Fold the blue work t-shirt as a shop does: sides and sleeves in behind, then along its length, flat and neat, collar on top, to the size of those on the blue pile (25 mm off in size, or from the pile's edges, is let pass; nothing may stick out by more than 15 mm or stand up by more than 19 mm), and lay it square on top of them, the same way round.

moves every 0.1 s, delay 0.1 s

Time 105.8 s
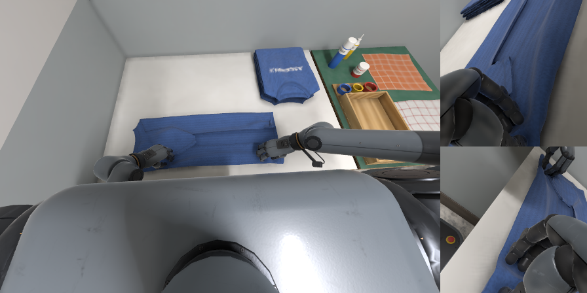C568 R550654296499600501400499500029t517528622i526571624m506574623r485570621e623545257 L439654292501600502436502423012t516466623i525438624m506438624r486442621e408592189 E497569

R512502499t500497501r500498500 L512502499
R508502499t500497501i500500501r500498500 L507503499
Rr500498500
Rm500498500
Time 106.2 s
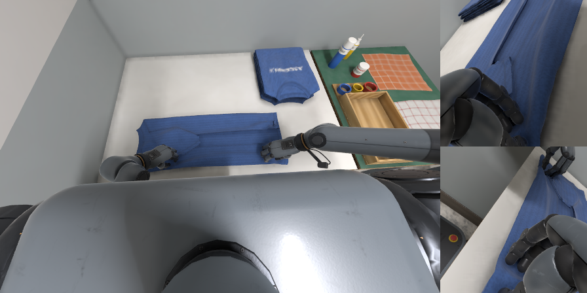C568 R553653296499600501400499500030t517526623i526571624m506573624r486568621e623542256 L443654292501600502436502423013t516467623i525438624m506438624r486442621e411593188 E497569

Rr500498500 L501503500
hold
R502501501 L501502500t501501500
R502495501t500497501i500501500m500499501r500502500 L501498500i500498501m500499501r500498500
R501489502t500496501i500502500m500500501r499506500 L500494501500501500500t501503501m500497501r500495500e491496502
R499489502t500493500i500505500m500504500r499510500 L499492504t500504500i500498500m500497500r499493500e458481513
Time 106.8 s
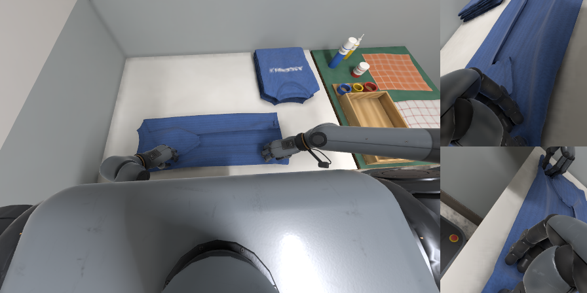C568 R554653296499600500400499500031t517524623i526571625m506572624r486566621e623541256 L443654292501600501436501423013t516468623i525437624m506438624r486442621e411593188 E497569

R498492501r499509500 L499494504501501500500m500497500e427461529
R498494501 L499496500500501500500t500502500i500499500e421446541
R498494502 L500496498499501499500e442451540
R499495502 L501495499r500499500e465464532
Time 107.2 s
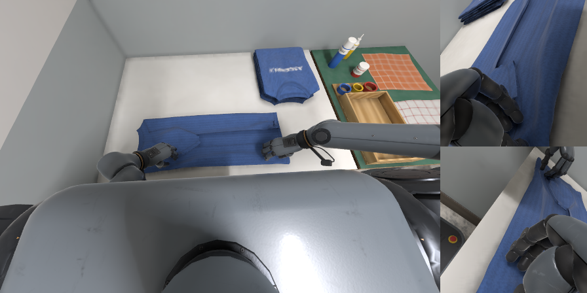C568 R553649296499600500400499500042t517518623i526576625m506576624r485576621e623538255 L443651293500600502435501424020t517471623i525435624m506435624r486435621e386579200 E497569

R497500500 L498501501500499499500
hold
hold
hold
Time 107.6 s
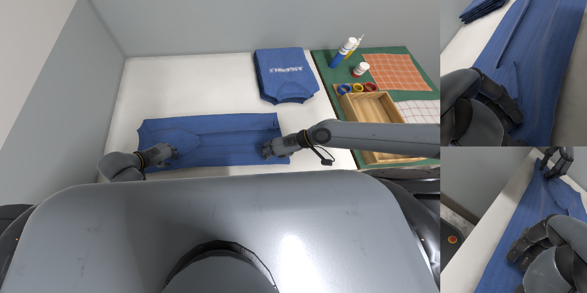C568 R553649296499600500400499500042t517518623i526576625m506576624r485577621e622538255 L443651293501600502435502424021t517472624i525435625m506435624r486434621e385578200 E497569

hold
hold
R499500500 L498499505
L495497514501499501500e500508508
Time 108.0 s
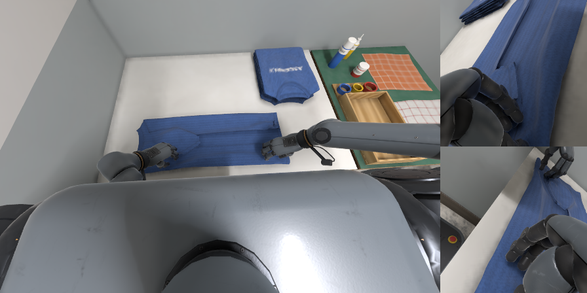C568 R553649296499600500400499500042t517518623i526576625m506576624r485577621e622538255 L443651293501600502435502424021t517472624i525435625m506435624r486434621e385578200 E497569

L492493526501499503500e504520512
R499500501 L490489536500499503500e509530519
L491482543500500503500e512536527
L495476546500501502500e515538534
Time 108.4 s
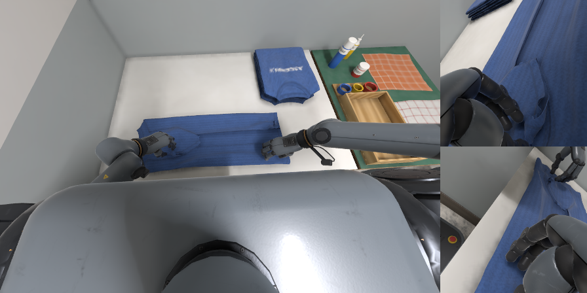C568 R553648296499600500400499500042t517518623i526576625m506576624r485577621e623538255 L440647305497600502437500423021t517472624i525435625m506435625r486434621e387586206 E497569

L499470545500503501500e517538540
L504465541499505499500e519535545
L507463535499507498500e520530547
L510464528499508497500e519523544
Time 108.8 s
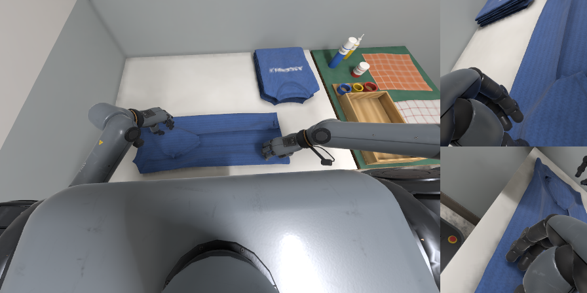C568 R553648296499600500400499500042t517518623i526576625m506576624r485577621e622538255 L440634324497600502433499426021t517472624i525435625m506435625r486434621e394602223 E497569

L511468520500509497500e517516539
L510475514500508498500e514510530
L506484508500505499500e509506519
L503492503e504503509
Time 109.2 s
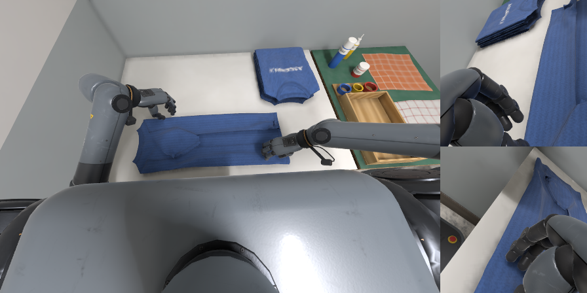C568 R553649296499600500400499500042t517518623i526576625m506576624r485577621e622538255 L445621332501600501424501435021t517472624i525435625m506435625r486434621e401609239 E497569

hold
hold
hold
R498496506t500499500
R495492513t500498500i500502500m500502500r500502500
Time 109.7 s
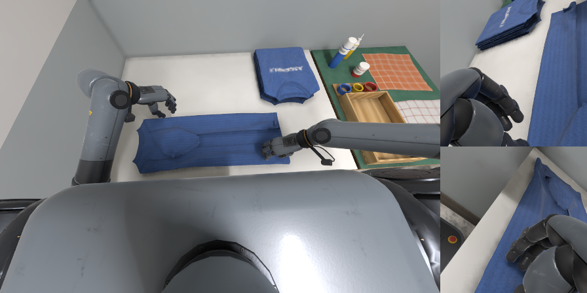C568 R553648296499600500400499500042t517518623i526576625m506576624r485577621e622538255 L445620332501600501424502435021t517472624i525435625m506435625r486434621e402610241 E497569

R493490518500499500500
R491490520t500498500i500502500m500502500r500502500
R487489521t500498500i500502500m500502500
R484490521t500497500i500502500m500502500r500502500
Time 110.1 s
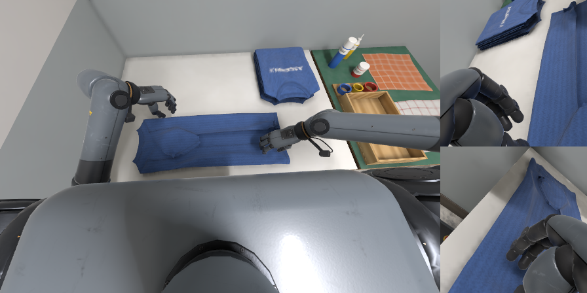C568 R550644303499600500400499499046t517516623i526578625m506578624r485578621e622539258 L445620332501600501424502435021t517472624i525435625m506435625r486434621e402610241 E497569

R480490521i500502500m500502500
R476490519500499500500t500498500i500502500m500502500r500502500
R472490516t500498500i500502500m500502500r500502500
R470492515t500498500i500502500m500502500r500502500
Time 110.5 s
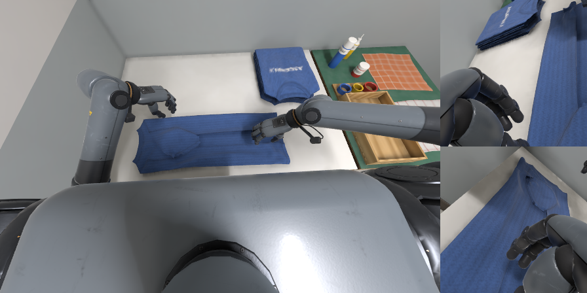C568 R542640312499600500400499499050t516513623i527580625m506580624r484580621e621546263 L445620332501600501424502435021t517472624i525435625m506435625r486434621e402610241 E497569

R470494512r500502500
R472495509t500498500i500502500m500502500r500502500
R475496507
R479497505501499500500
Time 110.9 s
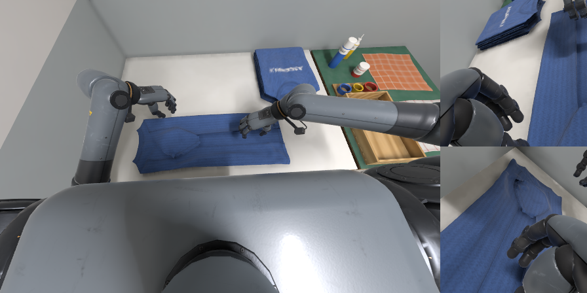C568 R529637317499600500400499498054t516512623i527582625m506582624r484582621e619555270 L445620332501600501424502435021t517472624i525435625m506435625r486434621e402610241 E497569

R487499502
hold
R500500500 L500500500
hold
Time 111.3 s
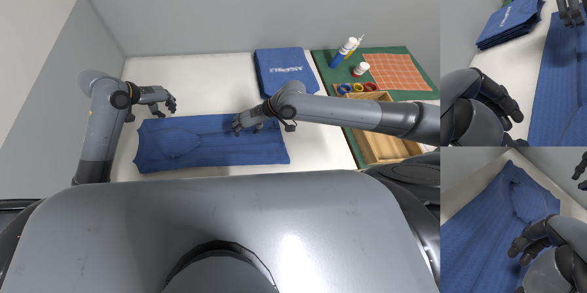C568 R523636319500600500400500497056t516511623i527583625m506583624r484583621e617559274 L445620332501600501424502435021t517472624i525435625m506435625r486434621e402610241 E497569

hold
hold
hold
R500499499
hold
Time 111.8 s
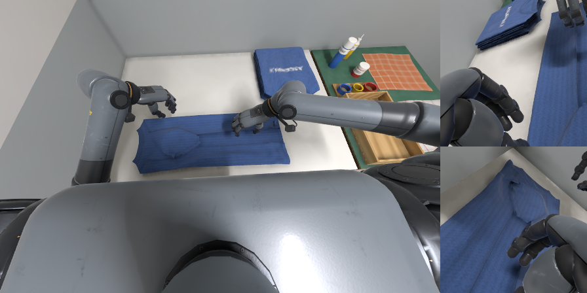C568 R524636319499600500400499497056t516511623i527583625m506583624r484583621e617559274 L445620332501600501424502435021t517472624i525435625m506435625r486434621e402610241 E497569

hold
hold
B500500504
B500500515
R500500500 B499500532
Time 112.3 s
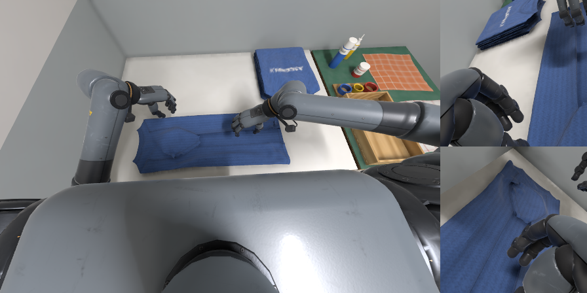C568 R523636319499600500400499497056t516511623i527583625m506583624r484583621e617559273 L445620332501600501424502435021t517472624i525435625m506435625r486434621e402610242 E497569

B499500548
L498500499 B499500559
R498500500 B498500567
L499500500 B498500572
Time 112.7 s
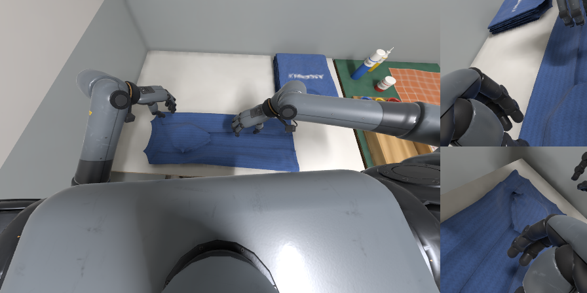C568 R524636319499600500400499497056t516511623i527583625m506583624r484583621e618559271 L445620332501600501424502435021t517472624i525435625m506435625r486434621e403610244 E497569

B498500573
B499500569
B499500560
B499500549
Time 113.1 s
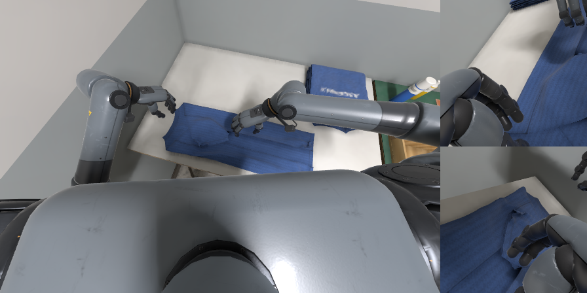C568 R523636319499600500400499497056t516511623i527583625m506583624r484583621e618559271 L445620332501600501424502435021t517472624i525435625m506435625r486434621e403610243 E497569

B499500536
B499500521
L502500500 B496500506
R502500500 B485500499
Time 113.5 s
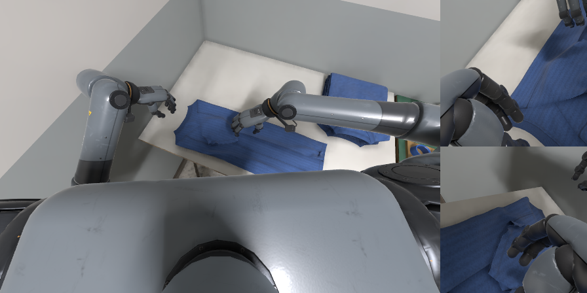C568 R523636319500600500400500497056t516511623i527583625m506583624r484583621e617559274 L445620332501600501424502435021t517472624i525435625m506435625r486434621e403610241 E497569

B470500498
B459500499
B459500500
B469500501
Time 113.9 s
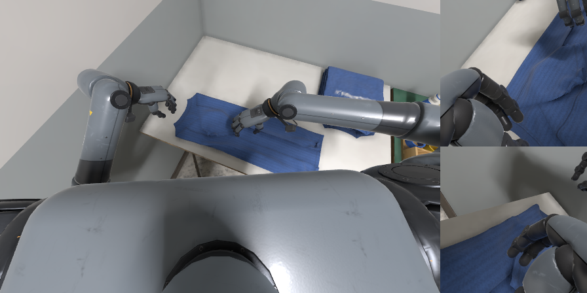C568 R524636319499600500400499497056t516511623i527583625m506583624r484583621e617559276 L445620332501600501424502435021t517472624i525435625m506435625r486434621e402610244 E497569

B486500500
B497500493
B501500478
L501500502 B500500461
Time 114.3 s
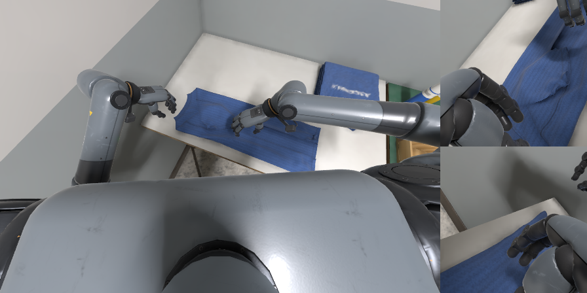C569 R524636319500600500400500497056t516511623i527583625m506583624r484583621e617559274 L445621332501600501424502435021t517472624i525435625m506435625r486434621e403610240 E497569

R502498495 B499500447
R502498496500501501500 L503498496 B499500437
L502500500500501500500 B499500430
R500501502 B499500427
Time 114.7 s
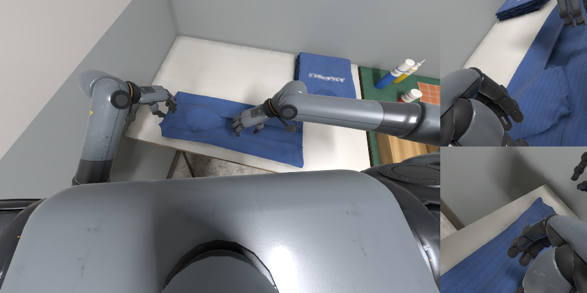C568 R524636319499600500400499498056t516511623i527583625m506583624r484583621e615559278 L446620333501600501424502435021t517472624i525435625m506435625r486434621e402610240 E497569

B498500427
B498500432
B499500439
B499500449
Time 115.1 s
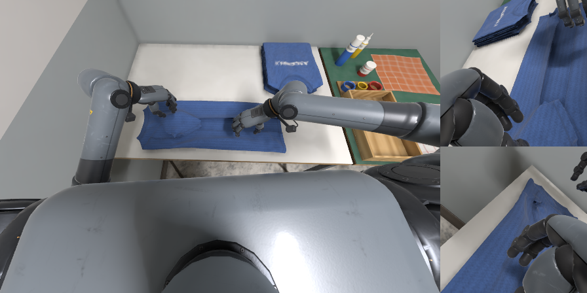C568 R524636319499600500400499498056t516511623i527583625m506583624r484583621e616558276 L446620333501600501423502436021t517472624i525435625m506435625r486434621e402610240 E497569

B499500462
L498501500 B499500477
L498500499
R498499500 L498499499500499500500
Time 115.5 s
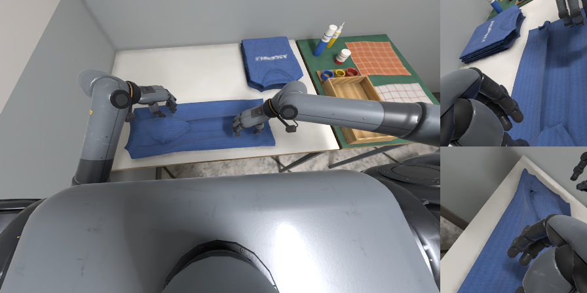C568 R524636319499600500400499498056t516511623i527583625m506583624r484583621e617558273 L446620332501600501423502436021t517472624i525435625m506435625r486434621e402610241 E497569

hold
hold
R501501500500499500500
hold
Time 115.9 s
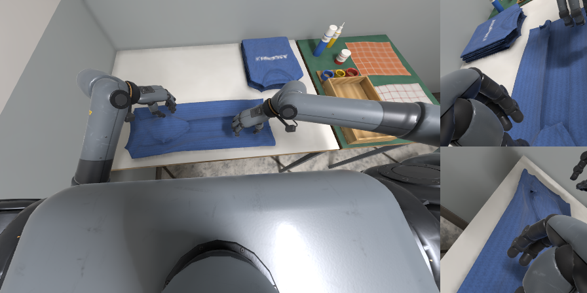C568 R524636319499600500400499498056t516511623i527583625m506583624r484583621e617559273 L445620332501600501424502435021t517472624i525435625m506435625r486434621e402610241 E497569

hold
R490499499 L496500503500501500500t500501500i500499500m500499500
R480499498 L491501507500503500500t500503500i500498500m500498500r500498500
R473499498 L488502510500504500500m500498500
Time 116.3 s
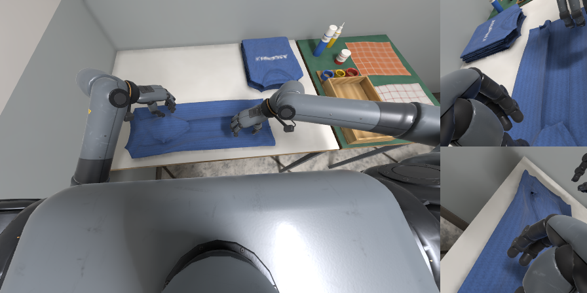C568 R521636319499600500400499497056t516511623i527583625m506583624r484583621e616560275 L444620333501600501423502436021t517472624i525434625m506434625r486434621e402610242 E497569

R470498498500499500500 L487502510500504500500i500498500m500498500r500498500
R467498497 L486502511500504500500t500502500i500497500m500497500r500497500
R465498496 L485503511500505500500
R462499496 L484504512500505500500t500504500i500496500m500496500r500496500
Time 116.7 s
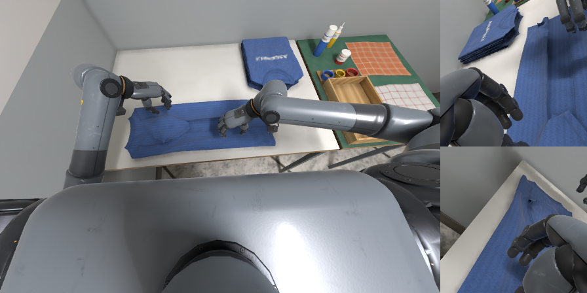C568 R507635318499600500400499496056t516511623i527583625m506583624r484583621e611568281 L439621338501600501419501441027t517475624i525431625m506431625r485431621e400608246 E497569

R459499497 L483505513500506500500t500502500i500498500m500498500r500498500
R456499496501499500500 L482506513500506500500t500505500i500496500m500496500r500496500
R454500495 L481507512500506500500t500502500i500498500m500499500r500498500
R452499495 L481507512501506500500t500506500i501495500m500495500r500495500
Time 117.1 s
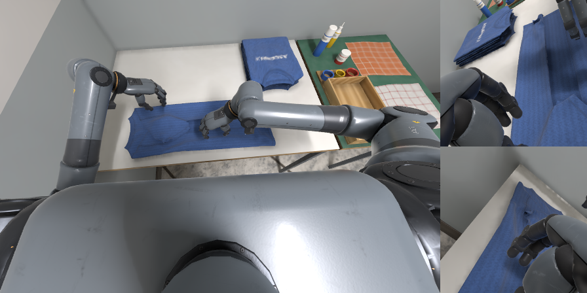C568 R489635316499600500400499496056t516511623i527583625m506583624r484583621e600578289 L431623343501600500414501449034t516479624i526428625m506427625r485427621e398606251 E497569

R452499495500499500500 L481508512501507500500t500502500i500498500m500498500r500498500
R451500495 L481508512500507500500t500506500i501494500m500494500r499494500
R449500495 L480509511500507500500t500502500i500499500m500499500r500499500
R449501495 L481510511500507500500t500506500i501495500m500495500r500495500
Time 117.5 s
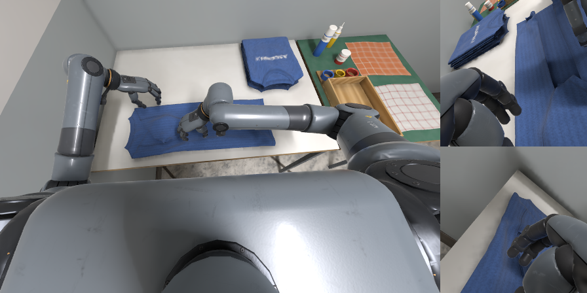C568 R468635314500600499400500495056t516511623i527583625m506583624r484583621e582586298 L423627349502600501409502458043t516483624i526423625m506423625r485423621e396603256 E497569

R449501494501499501500 L481510510500507500500t500502500i500499500m500499500r500499500
R449502494 L481511508500506500500t500504500i500496500m500496500r500496500
R450502495 L482512508500506501500t500501500i500498500m500498500r500498500
R452503495 L483513508501506501500t500503500i500497500m500497500r500497500
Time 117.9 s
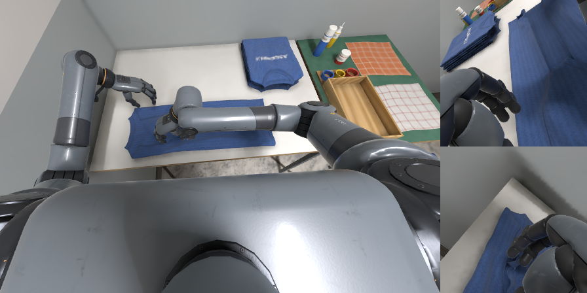C568 R446636312500600500400500494056t516511623i527583625m506583624r484583621e561590303 L415632353502600500406502467050t516487624i527420625m506420625r484420621e394600261 E497569

R454503495 L483514507501506500500
R456504495 L484515506500506500500
R459505496501499501500 L485515505500505500500i500499500m500499500r500499500
R463505497e464493496 L487514504500505500500
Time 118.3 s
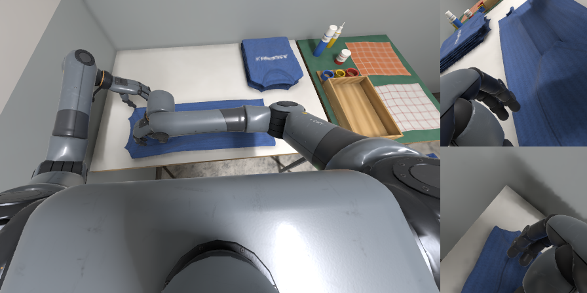C568 R426638310500600500400500494056t516511623i527583625m506583624r484583621e542590304 L408638356502600500403502476054t516489624i527418625m506418625r484418621e394597266 E497569

R467506497e468488499 L487513504500504501500t501501500i500499500m500499500r500499500
R471510497e472483502 L488513503500504501500
R475514498e473481502 L490512503500504500500m500499500r500499500
R479516499e475483499 L491511502500503500500
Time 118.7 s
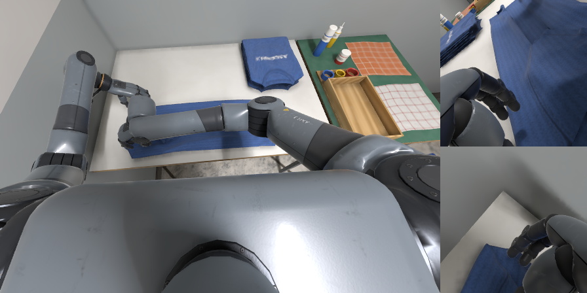C568 R412641308500600500400500493056t516511623i527583625m506583624r484583621e526585303 L402644357502600500402502483056t517490624i527417625m506417625r484417621e395595271 E497569

R482515499e479487496 L492509502500503501500
R490509500e488494497
Re497498499 L499501500
R501500501
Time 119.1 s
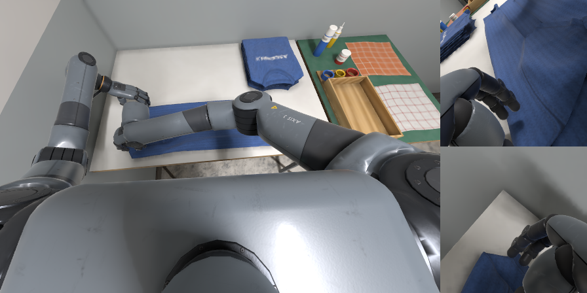C568 R406646308500600500400500493056t516511623i527583625m506583624r484583621e517579302 L400647358502600500401502486056t517490624i527417625m506416625r484416621e396593274 E497569

hold
hold
R499503500 L500503499501500499500
R499506500e496496501 L500506499
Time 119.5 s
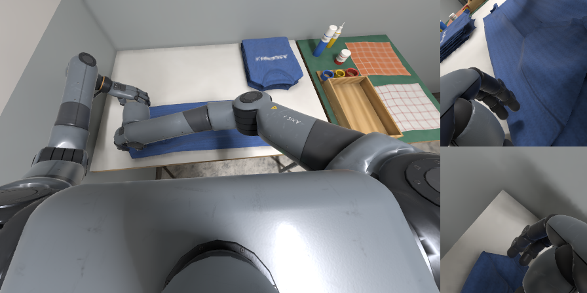C568 R406647308499600500400499493056t516511623i527583625m506583624r484583621e517579302 L399647358501600500401501486056t517490624i527417625m506416625r484416621e395594274 E497569

R498508499500500499500e494494500 L500508498500500499500
R498509499e493495498 L501508498500500499500
R498510498500500499500e493497497 L501509498500500499500
R498510499e493497497 L500510498500500499500
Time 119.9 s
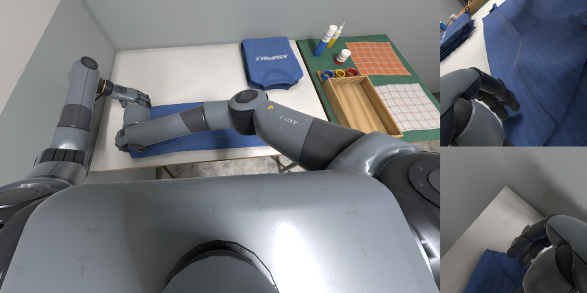C568 R405650308500600500400500493056t516511623i527583625m506583624r484583621e515578302 L399651357503600500401503486056t517490624i527417625m506416625r484416621e396594273 E497569

R498509498e493497497 L500509498500500499500
R498506499500500499500e494496497 L500506498
Re496497499 L500503498
R500502500t501500500 L500502499
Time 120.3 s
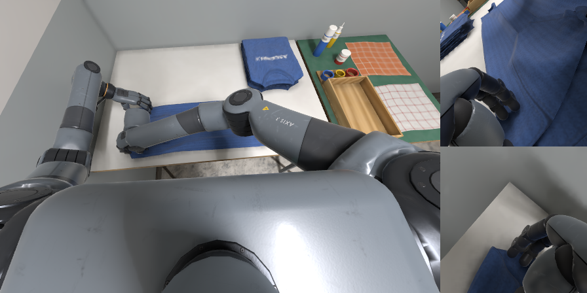C568 R404653307501600500400501493057t516510623i527583625m506583624r484583621e512576301 L399654357504600501401504486057t517490624i527417625m506416625r484416621e396595274 E497569

hold
Rm500501501 L500502500500500499500
Ri500501500
hold
Rt500501500r500498500 Lr500502500
